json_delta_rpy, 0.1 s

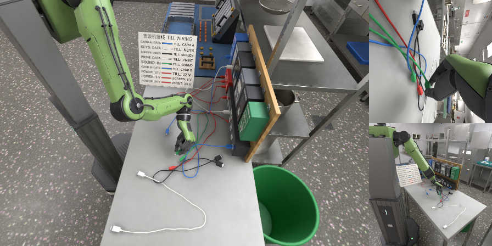R 93 -499 883, -72 2 -69, -4 -100 1, 0, tips 15 37 124, 16 60 125, 6 45 63, -10 43 56. Base. Camera -201 -787 1628, 46 40 -79, 68 -73 2

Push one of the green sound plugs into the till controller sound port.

{"arm": {"position": {"x": 6.1, "y": -1.7, "z": 2.3}, "rotation": {"roll": 1.3, "pitch": -0.9, "yaw": 3.4}}}
